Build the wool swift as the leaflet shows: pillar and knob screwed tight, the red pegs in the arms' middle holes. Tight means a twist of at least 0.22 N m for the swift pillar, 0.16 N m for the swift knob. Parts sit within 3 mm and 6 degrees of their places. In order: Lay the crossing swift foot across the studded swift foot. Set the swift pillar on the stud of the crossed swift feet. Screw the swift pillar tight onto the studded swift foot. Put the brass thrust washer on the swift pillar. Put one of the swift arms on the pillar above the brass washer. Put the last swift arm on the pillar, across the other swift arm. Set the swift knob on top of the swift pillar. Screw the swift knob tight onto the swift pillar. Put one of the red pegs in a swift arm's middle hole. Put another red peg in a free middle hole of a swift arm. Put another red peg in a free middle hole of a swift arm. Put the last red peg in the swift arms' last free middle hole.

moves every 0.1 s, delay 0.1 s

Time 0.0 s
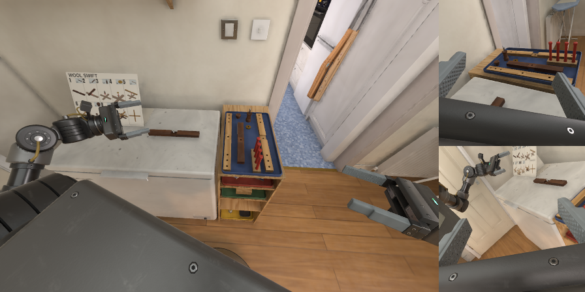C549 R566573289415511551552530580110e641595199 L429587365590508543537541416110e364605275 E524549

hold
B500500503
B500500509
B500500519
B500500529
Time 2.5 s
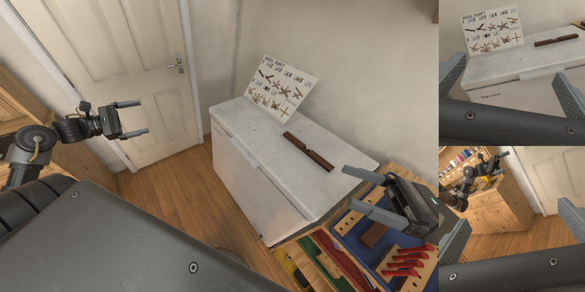C549 R566573289415511551552530580110e641595197 L428587364590508543537541416110e365605277 E524549

B500500518
R501500499 L502499501 B500500508
B505500502
B515500499
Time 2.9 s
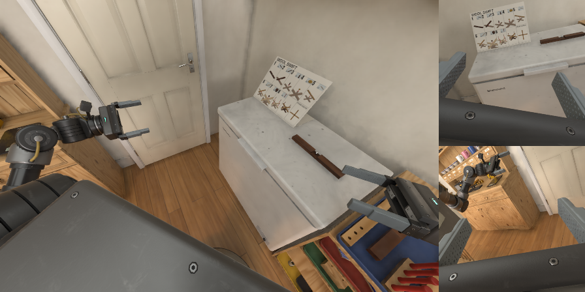C549 R566573289415511551552530580110e642595199 L429587365590508543537541416110e364605275 E524549

B528500499
B540500499
B550500500
B557500500
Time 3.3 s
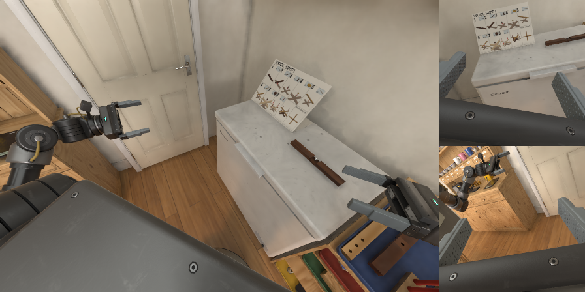C549 R566573289415511552552530580110e641595197 L429587365590508543537541416110e363605274 E524549

B560500500
B560500499
L500500499 B557500499
B552500500
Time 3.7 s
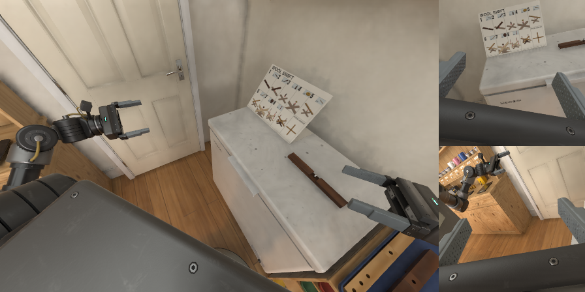C549 R566573288415511551552530580110e640595196 L429587365590508543537541416110e362605272 E524549

B543500500
B531500500
B519500500
B506500497
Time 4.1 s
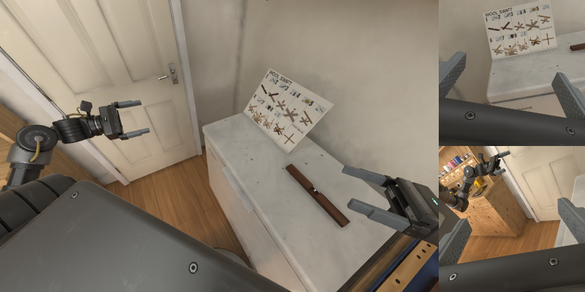C549 R566573288415511551552530580110e640595196 L429587364590508543537540416110e363605273 E524549

L498498496 B500500487
B499500472
R501500499 L502500500 B500500456
B500500444
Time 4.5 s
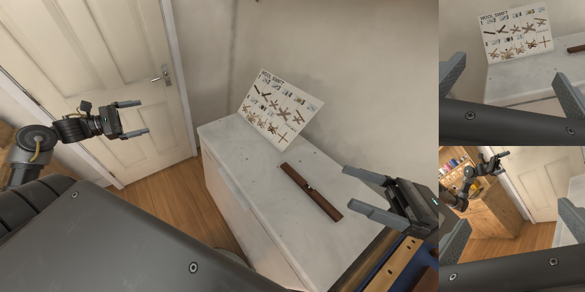C549 R566573289415511551552530580110e642595202 L429587365590508543537541416110e363605274 E524549

L503500502 B500500435
R501500499 B500500433
R500499498 B500500434
B499500439
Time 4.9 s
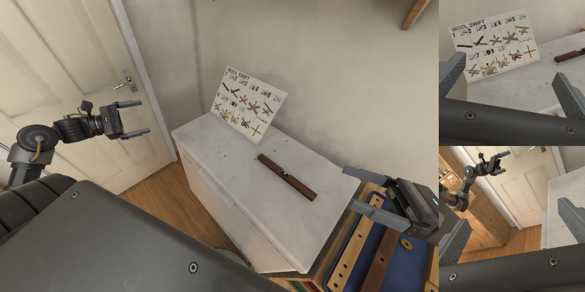C549 R566573288415511551552530580110e642595202 L429587365590508543537541416110e362605272 E524549

B499500449
B500500464
L498500500 B501500479
hold
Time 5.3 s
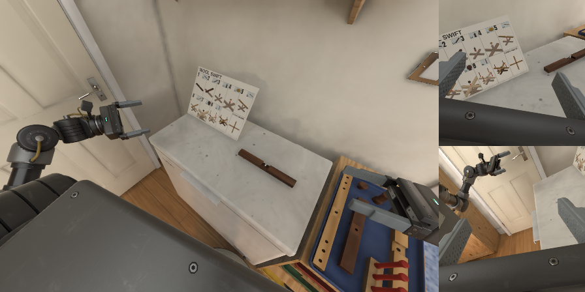C549 R566573288415511551552530580110e641595200 L429587365590508543537541416110e363605275 E524549

R498500501 L498500499
hold
hold
hold
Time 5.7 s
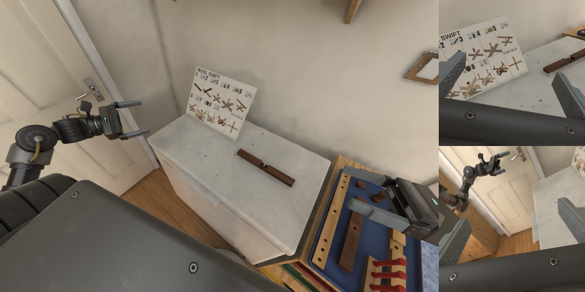C549 R566573288415511551552530580110e642595199 L429587364590508543537541416110e364605275 E524549

hold
hold
hold
E499500
E484503
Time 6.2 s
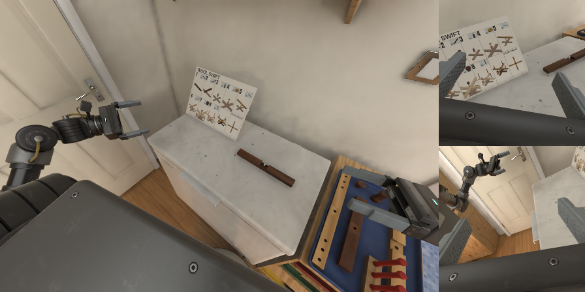C549 R566573288415511551552530580110e642595199 L429587364590508543537541416110e364605275 E524549

E456508
E422514
E394519
E380521
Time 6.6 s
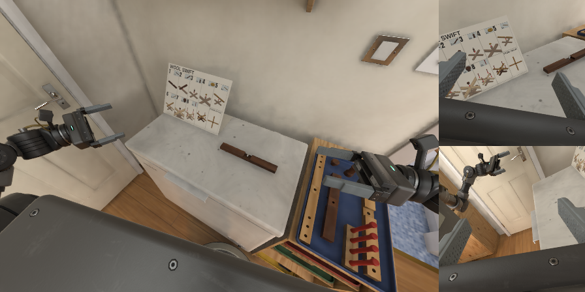C551 R552572302406511532534530589110e645594230 L402586348579508561554541426110e357604247 E512551

E384520
E405517
E440511
hold
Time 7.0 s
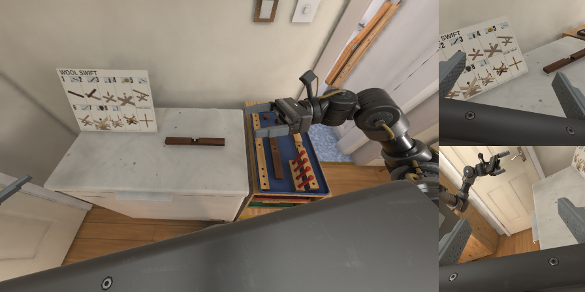C556 R514571321402511486489530595110e629593300 L360585292542508591582541459110e366603182 E485556

hold
hold
hold
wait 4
R498501499499500499500
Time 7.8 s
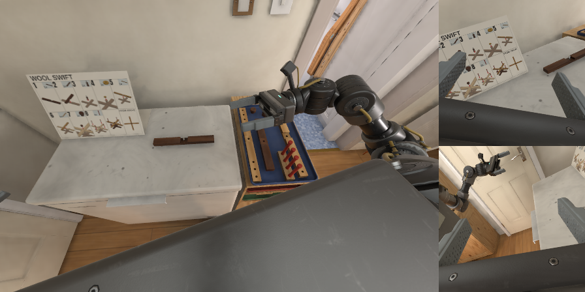C557 R508571322403511479483530594110e625593308 L356584284536508593584541464110e370602174 E481557

R496503499497500498500
R494505499496500496500e496497508
R491507498495500495500e495495510
R490509497494500494500e494494512
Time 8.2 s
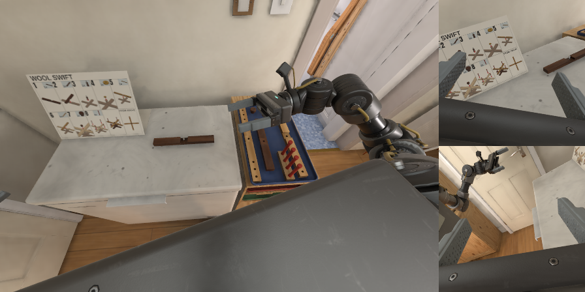C557 R506572321403514479485535593110e624592310 L356584284536508593584541464110e370602174 E481557

R489511497493500493500e492493514
R488513497492500491500e491491517
R487515496492501489500e489489519
R488517496492502487500e489487520
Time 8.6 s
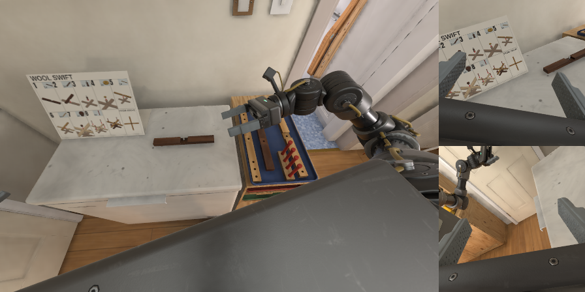C557 R501578320406523476489546588110e620590316 L356584284536508593584541464110e370602174 E481557

R489519496492502486500e488484521
R490521497492503485500e488482522
R492523498492505484500e487479522
R495524500493506482500e486476523
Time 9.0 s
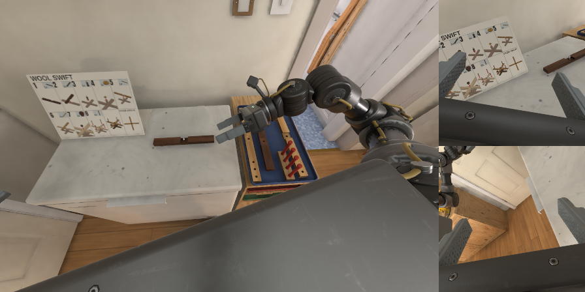C557 R496586319411539477504558582110e615583325 L356585284536508593584541464110e370602174 E481557

R499526503495508481500e486473522
R503526506496510481500e488469520
R508526509497511481500e489467518
R513526513499513481500e489465516
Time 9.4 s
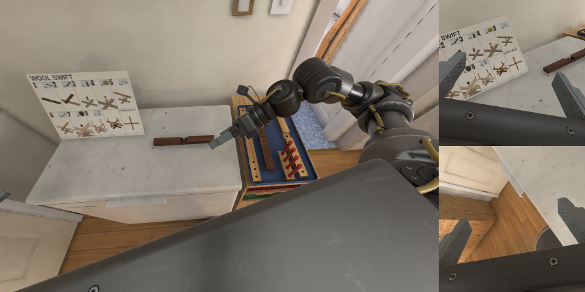C557 R496597320422561483530559574110e610572334 L356584284536508593584541464110e370602174 E481557

R517524518501514481500e490465514
R521521522503515482500e490462512
R525518525504517483500e490460509
R530514528505518484500e493460506 Le500500500
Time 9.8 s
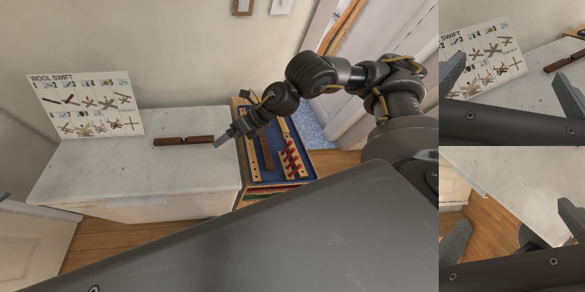C557 R504608328440580500560546565110e606557340 L356585284536508593584541464110e370602174 E481557

R533509530507518486500e495461503
R537506532508519487500e494463501
R537500533509519488500e496460499
R538496532510518490500e495464497
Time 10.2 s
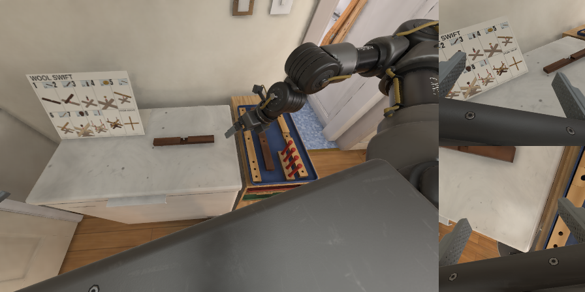C557 R518611342460589522584526548110e604541341 L356585284536508593584541464110e370603174 E481557

R539493530510518491500e497466495
R537489528510516493500e498467493
R535488525510515494500e499470493
R534486522510514495500e498474493
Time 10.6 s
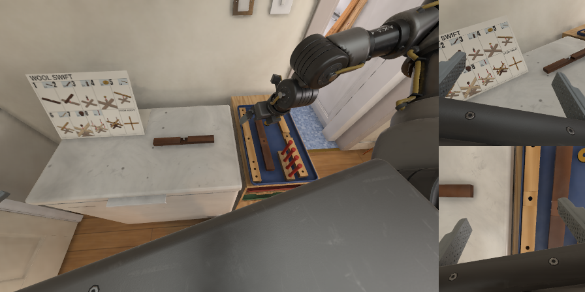C557 R534607355478587543596510528110e604526339 L356584284536508593584541464110e370602174 E481557

R531486519509512496500e498479493
R527487516508510496500e499481494
R522489513506509497500e499484495
R518490510505507498500e499487495
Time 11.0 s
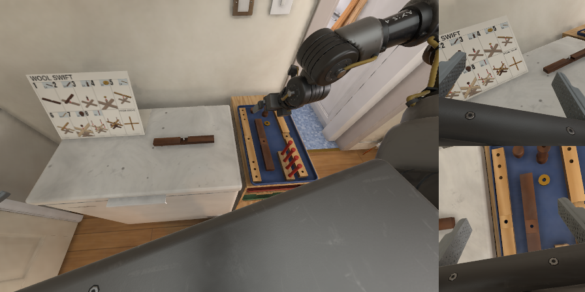C557 R547602362492582557599502512110e605517335 L356585284536508593584541464110e370602174 E481557

R514492508504505499500e498490495
R508495504503503499500
R504497502
hold
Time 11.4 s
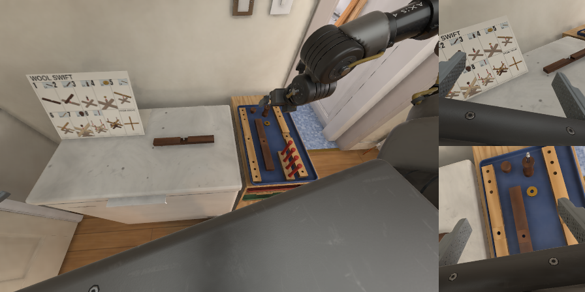C557 R552599365497579561600500505110e605513334 L356585284536508593584541464110e370602174 E481557

hold
hold
R500511500500500500460
R500524499500500500460
R500536499500500500460
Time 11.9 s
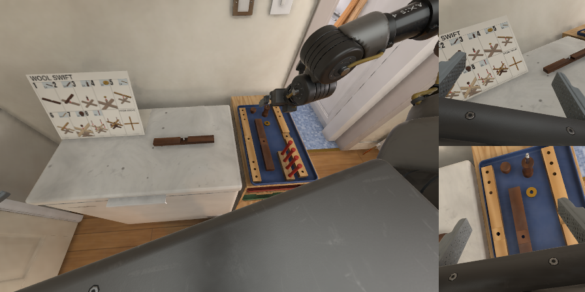C557 R552600365497579561600500505109e604514334 L356585284536508593584541464110e370602174 E481557

R500542500500500500460
R501545499500500500468
R500545499
R500544499e504545506
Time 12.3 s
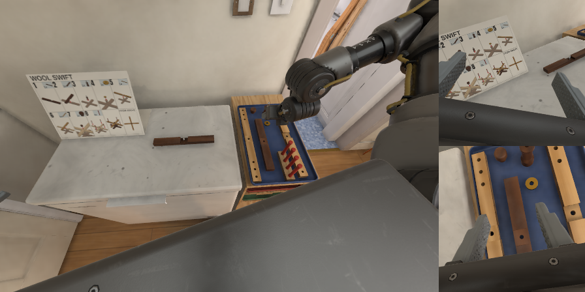C557 R552618365498579561600500504052e601528340 L356585284536508593584541464110e370602174 E481557

R500541499e511548500
R501532500e514540495
R501523501e512528493
R500512501e508513496
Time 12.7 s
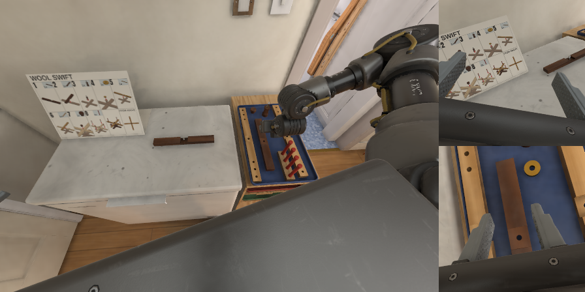C557 R552635365498579561600499504048e604546342 L356584284536508593584541464110e370602174 E481557

Re503503497
hold
hold
R499512502
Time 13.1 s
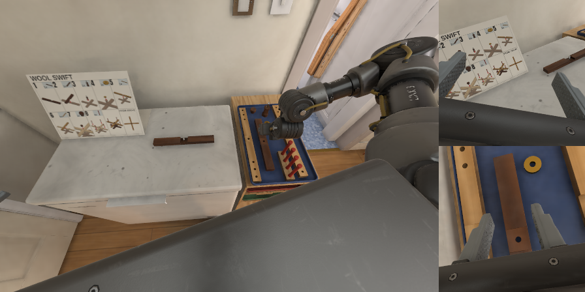C557 R552638365497579561600500505048e606549341 L356585284536508593584541464110e370602174 E481557

R498524504
R499529505
R499527505
R499524504500500501500
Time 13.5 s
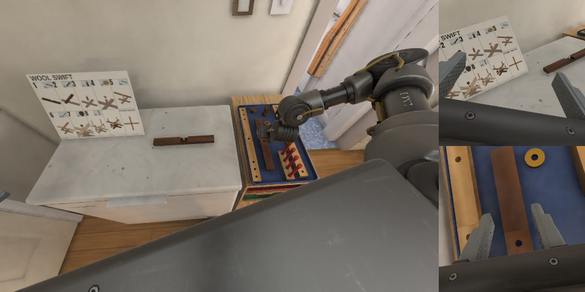C557 R552646367498579561600500504048e607556339 L356584284536508593584541464110e370602174 E481557

R499517503
R500509502
hold
hold
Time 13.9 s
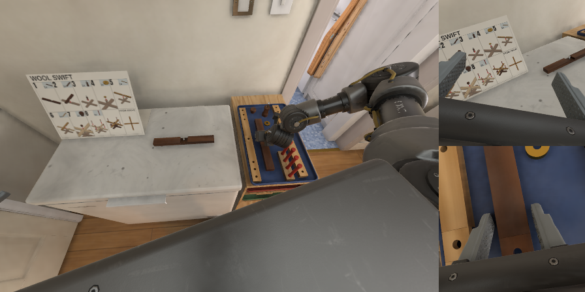C557 R552654368497579561600500504048e609562337 L356584284536508593584541464110e370602174 E481557

hold
hold
R499500500501500500460
R500500500500500500460
R500500500500500500460
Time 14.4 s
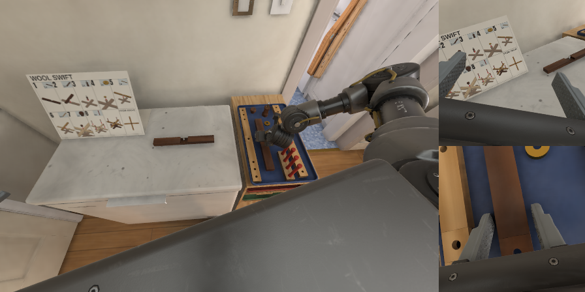C557 R552654368497579562600500504048e609562337 L356584284536508593584541464110e370602174 E481557

R500500500500500500460
R500500500
hold
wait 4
R500486500
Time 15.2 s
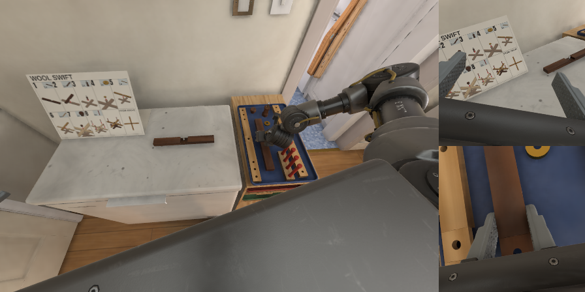C557 R552654368497579561600500504036e609562337 L356584284536508593584541464110e370602174 E481557

R496474499e492482509
R481474498e466481522
R464482497e438486533
R452489498e420490535
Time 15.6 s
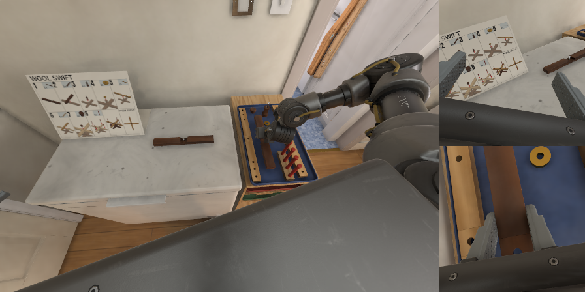C557 R548646368496579562600501505036e604557341 L356584284536508593584541464110e369602174 E481557

R446495498500500499500e414493528
R444498496e409488520
R445499495e411483512
R445498495e419484503
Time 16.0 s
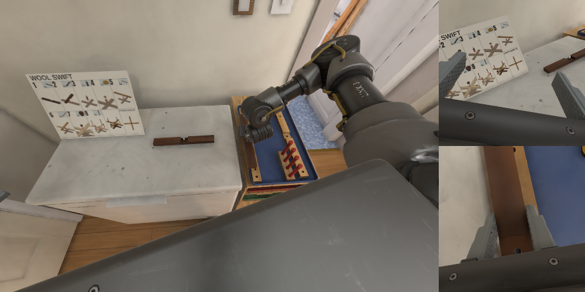C557 R527644366497579561600501505036e570552353 L356585284536508593584541464110e370602174 E481557

R445498495e429487495
R445498495500499500500e436488491
R445498495e445494488
R445498495e452500488
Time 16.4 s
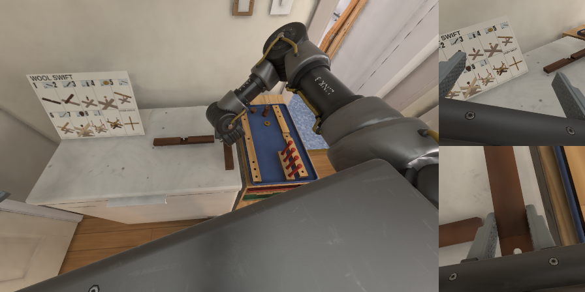C557 R503643365497579562600500505036e538547352 L356585284536508593584541464110e370602174 E481557

R445498495e457503486
R446499495e460504484
R448501495500499500500e462506483
R460506496e472509486 Le500502500
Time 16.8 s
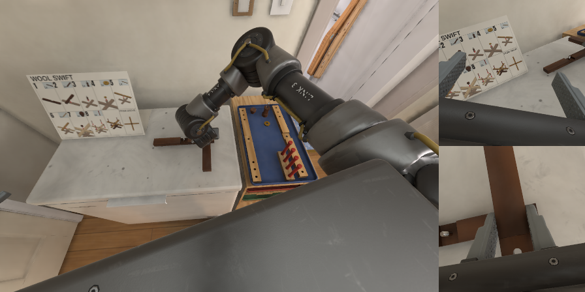C557 R479643363497579562600500505036e518548345 L356585284536508593584541464110e370603174 E481557

R475511497e482512490
R489508499e492507496
R498503500
hold
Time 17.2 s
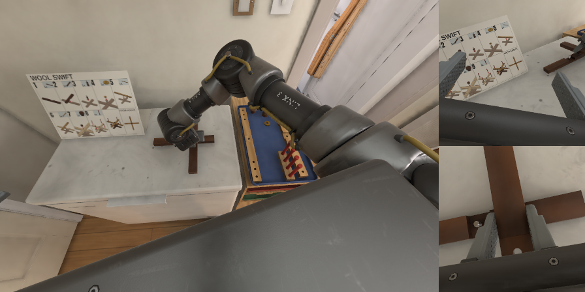C557 R467646362497579562600500506036e510552341 L356585284536508593584541464110e370603174 E481557

hold
hold
hold
R493500505
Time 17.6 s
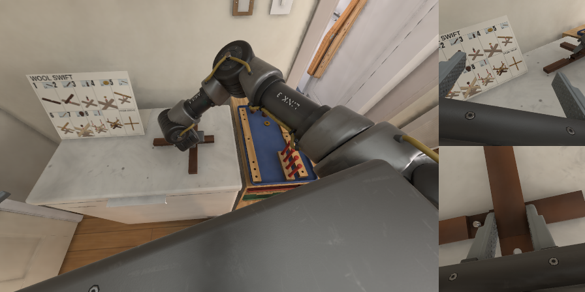C557 R467647362496579562600500506036e509552341 L356585284536508593584541464110e370603174 E481557

R486500511
R482500513
R481500513499499501500
R481500513
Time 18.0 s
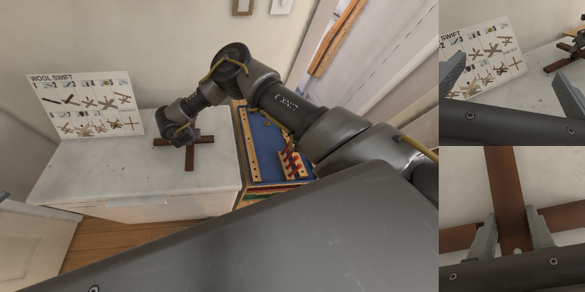C557 R462647366497579562600500506036e507553339 L356585284536508593584541464110e370603174 E481557

R482500513
R485503510e495514495
R489506507
R495505504
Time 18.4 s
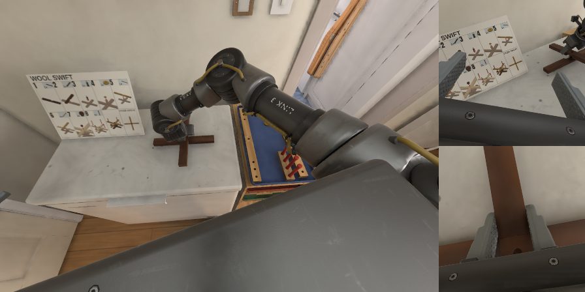C557 R454648371496579561600500507036e505556338 L356585284536508593584541464110e370603174 E481557

hold
hold
hold
hold
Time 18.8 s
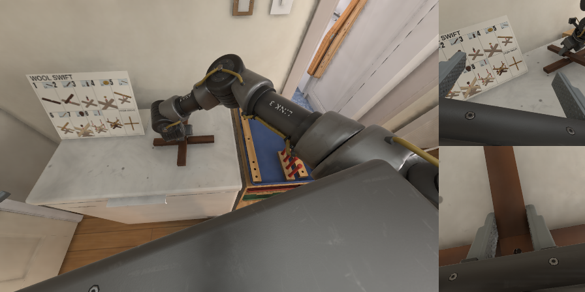C557 R453649372495579561600501507036e505557337 L356585284536508593584541464110e370603174 E481557

hold
R500501500
R501503500500500499500
R501504499
R500504499e500507499
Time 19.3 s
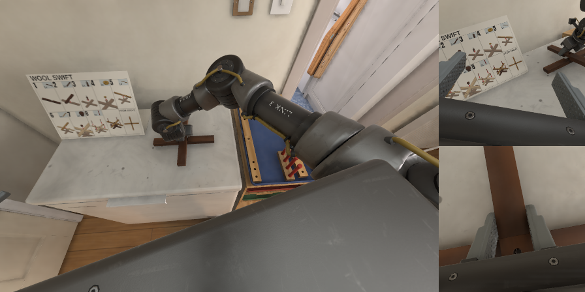C557 R453650372496579561600500507036e504558337 L356585284536508593584541464110e370603174 E481557

R500504500e502510500
R501505500e504511501
R501504500
R500502500
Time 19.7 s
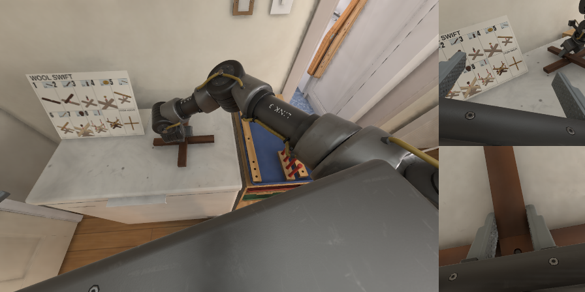C557 R453652372496579561600499507036e505561337 L356584284536508593584541464110e370602174 E481557

R500501500
R501501500
hold
R500500501
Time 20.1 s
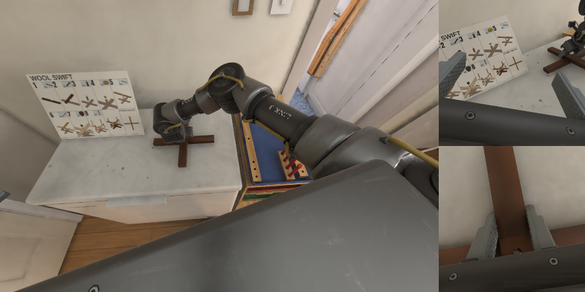C557 R453653372496579561600500507036e506562337 L356584284536508593584541464110e370602174 E481557

R499500501
R498500499
R499501498
R500501498
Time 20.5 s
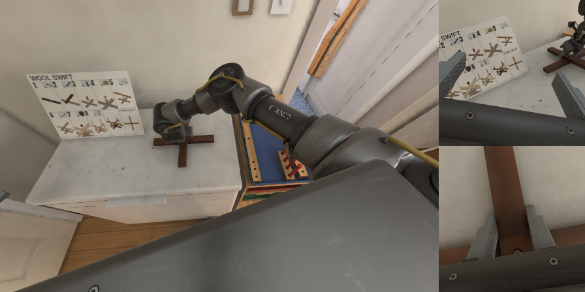C557 R453653372496579561600500507036e505562337 L356584284536508593584541464110e370602174 E481557

R501500499
R501501500
hold
R501502500
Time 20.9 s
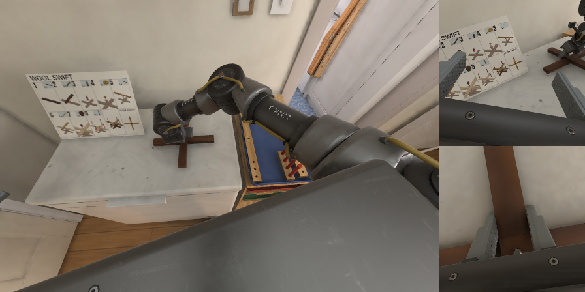C557 R453653372496579561600500507036e505563337 L356584284536508593584541464110e370602174 E481557

R500503500
R500503500
R500502500
R501502500
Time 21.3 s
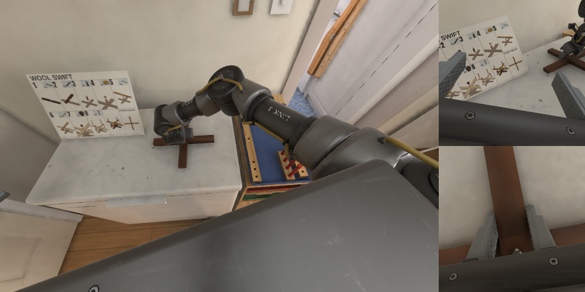C557 R453655372496579561600500507036e505564336 L356584284536508593584541464110e370602174 E481557

R501502500
hold
hold
R500500500500500500500
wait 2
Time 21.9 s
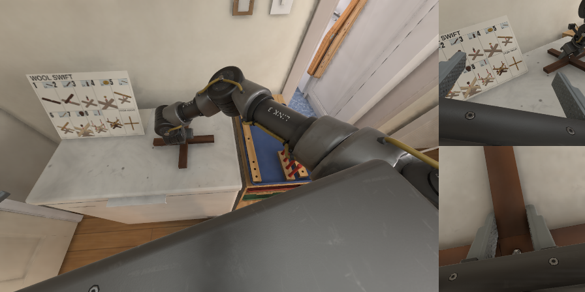C557 R453655372496579561600500507036e505564337 L356584284536508593584541464110e370602174 E481557

hold
R500500500500500500514
R500500500500500500509
hold
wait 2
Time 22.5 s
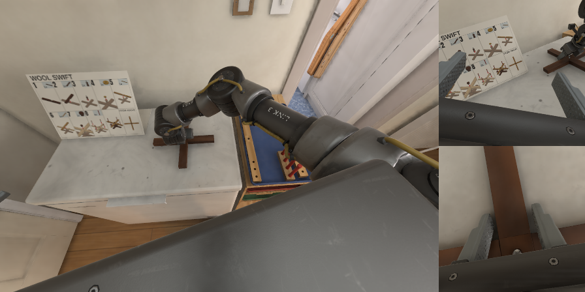C557 R453655372496579561600500507045e505564336 L356584284536508593584541464110e370602174 E481557

hold
R502488498
R506477497
R521476503497500499500
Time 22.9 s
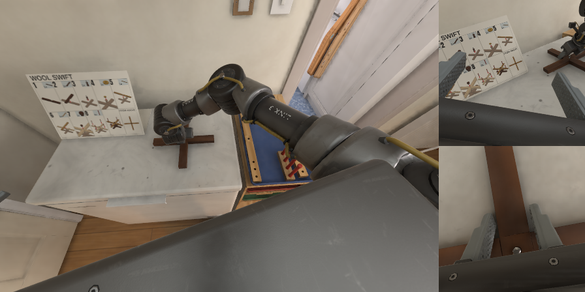C557 R453652371496579561600500507045e506563337 L356584284536508593584541464110e370602174 E481557

R537483510493501499500
R546488515491501499500
R551490517491500499500
R551491517491500500500
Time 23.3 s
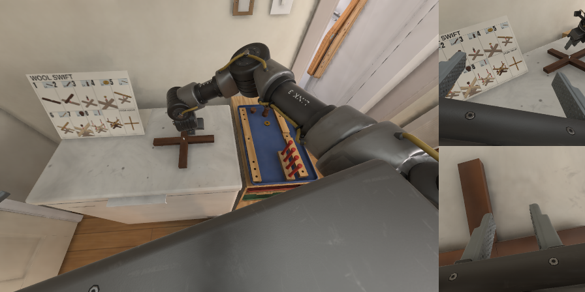C557 R469645376497584554600499507045e519555345 L356584284536508593584541464110e370602174 E481557

R550491517491500500500e554483516
R549490517491500499500
R549491516491500499500
R550492516491500499500
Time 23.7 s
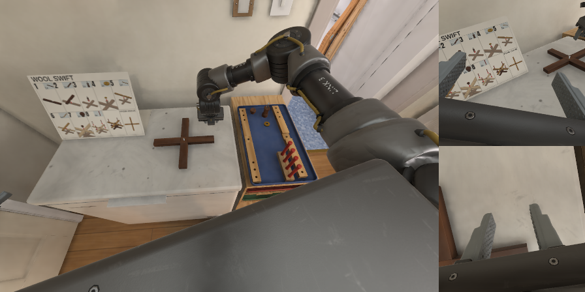C557 R490642383497591542600500507045e542549353 L356586284536508593584541464110e370603174 E481557

R549490517492500499500
R549490516492500500500
R549490516491500500500
R549490516491500499500
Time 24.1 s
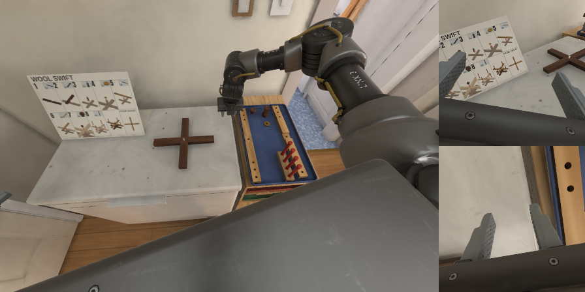C557 R512638390498595531600500507045e563545354 L356585284536508593584541464110e370603174 E481557

R549490516491501499500e529489495
R550490516491501499500
R549490516491500499500
R548490516492500499500
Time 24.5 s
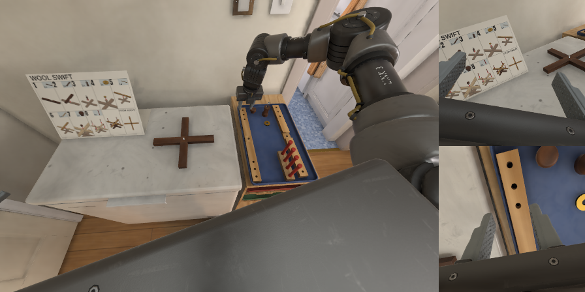C557 R533632397499598518600500506045e577540351 L356584284536508593584541464110e370603174 E481557

R550490516492500499500
R549491516492500499500
R546492516492500499500
R535499512494500499500
